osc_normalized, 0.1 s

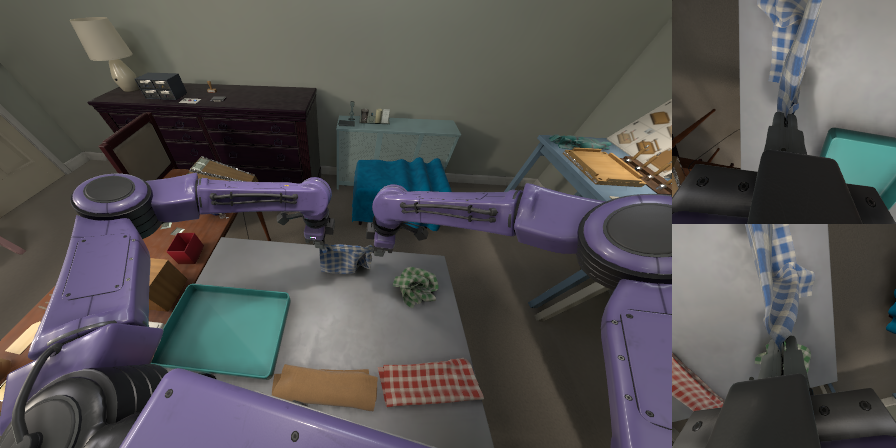R 530 -17 176, 9 0 -100, 99 9 9, 7. L 514 162 176, 10 1 -100, -99 -9 -10, 2. Base. Camera 126 18 729, 64 15 -75, 23 -97 0

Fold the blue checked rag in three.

[-0.054, 0.006, -0.050, 0.000, -0.025, -0.001, 0.85, -0.050, 0.006, -0.047, 0.001, -0.025, 0.000, 1.00, 0.000, 0.000, 0.000]
